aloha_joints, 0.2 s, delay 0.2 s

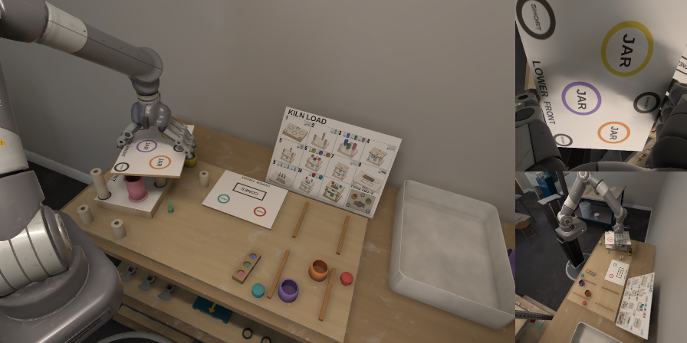R joints -74 38 -54 108 21 63 36, 496 280 1040, 0 0 -100, 64 -77 1, 152, tips 0 -112 163, 30 109 166, 0 109 166, -30 109 165. Torso joints 850. Base. Camera 56 -460 1711, 59 44 -67, 66 -75 8
[-1.298, 0.671, -0.936, 1.882, 0.371, 1.094, 0.628, 1.00, 0.000, -0.112, 0.163, 0.030, 0.109, 0.166, 0.000, 0.109, 0.166, -0.030, 0.109, 0.165, 0.850, 0.000, 0.000, 0.000]

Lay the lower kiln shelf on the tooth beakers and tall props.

[-1.447, 0.760, -0.961, 1.837, 0.451, 1.131, 0.886, 1.00, 0.000, -0.080, 0.177, 0.030, 0.091, 0.174, 0.000, 0.091, 0.174, -0.030, 0.090, 0.174, 0.850, 0.000, 0.000, 0.000]
